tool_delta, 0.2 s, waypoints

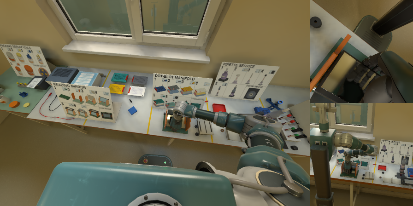R 164 737 266, 9 86 50, -9 51 -86, 96, tips 15 -12 123, 21 105 124, 4 101 126, -13 101 121, -28 98 106. Base. Head 4 60. Camera 805, 0 87 50, 100 0 0

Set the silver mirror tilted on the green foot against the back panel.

R500500500500500500500t500499500i500502499m500502500r500502500l500502499
